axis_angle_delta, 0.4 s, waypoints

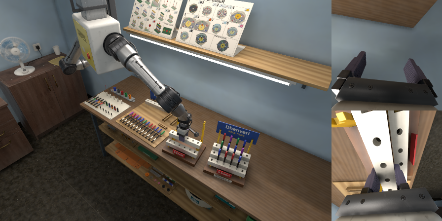R 296 -482 121, 0 -1 -100, -91 -42 0, 36. L 271 409 305, 69 19 -70, -27 96 0, 94. Base. Camera -344 -1259 1171, 42 65 -63, 84 -55 -1

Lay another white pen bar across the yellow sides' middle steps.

right position: 0.0 -0.1 -2.1; gripper: 2.7
left position: 0.0 0.0 0.0
base: 0.0 0.0 0.0
